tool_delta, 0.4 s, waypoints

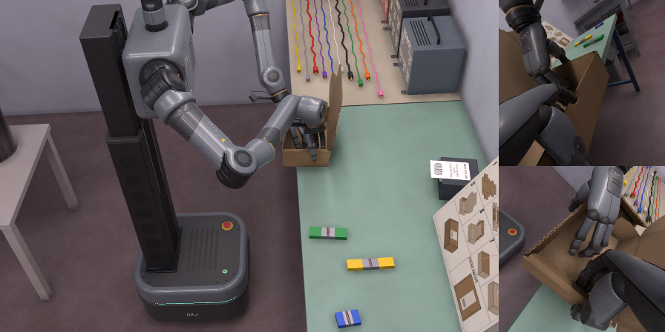R 115 1339 1422, 8 94 -34, 8 34 94, 28, tips 15 25 122, 26 69 123, 6 69 123, -15 69 121. L 43 1372 1547, 3 99 -14, -59 13 80, 96, tips 17 18 119, 29 -107 123, 6 -112 123, -18 -112 119. Base. Camera 2181, -5 69 72, 100 7 0

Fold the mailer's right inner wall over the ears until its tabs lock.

R505503508505503499506t500497499i500504500m500504500r500503500 L498500505499500500500t501501500i500496498m500499499r500501499 B500500500
